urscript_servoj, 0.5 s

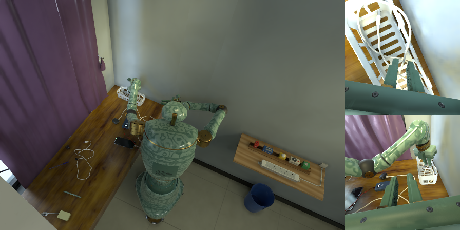R joints 105 30 -108 113 -68 -7 -23, 473 100 488, 15 97 -18, 99 -15 2, 19. L joints 59 18 -5 69 52 -125 74, 659 390 325, 25 17 -95, 57 -82 0, 17. Torso joints 235. Base. Camera -886 57 2120, 61 -3 -80, 11 -99 12
servoj([1.8306, 0.5215, -1.8875, 1.9787, -1.1917, -0.1304, -0.4070]) # right
rq_move(212) # right
servoj([1.0351, 0.3184, -0.0938, 1.2104, 0.9124, -2.1786, 1.2936]) # left
rq_move(215) # left
set_torso([0.235])
set_base([0.000, 0.000, 0.0000])

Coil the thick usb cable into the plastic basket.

servoj([1.0227, 0.3265, -0.1093, 1.1862, 0.8933, -2.1177, 1.2665]) # left
set_base([0.000, 0.000, -0.0002])
